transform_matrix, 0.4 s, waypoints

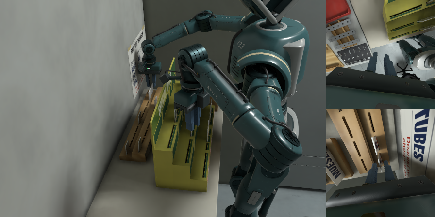R 574 -271 74, 0 0 -100, 100 8 0, 20. L 222 383 350, 0 0 -100, -43 -90 0, 20. Base. Camera 68 1135 922, 25 -79 -56, -96 -27 -6
right matrix: -0.079 0.997 -0.003 0.574 0.997 0.079 -0.003 -0.271 -0.003 -0.004 -1.000 0.074; gripper: 0.020
left matrix: 0.902 -0.432 -0.001 0.222 -0.432 -0.902 0.000 0.383 -0.001 0.000 -1.000 0.350; gripper: 0.020
base: 0.000 0.000 0.000

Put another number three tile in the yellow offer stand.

right matrix: -0.082 0.997 -0.002 0.574 0.997 0.082 -0.001 -0.271 -0.001 -0.002 -1.000 0.069; gripper: 0.000
left matrix: 0.902 -0.432 -0.001 0.222 -0.432 -0.902 0.000 0.382 -0.001 0.000 -1.000 0.349
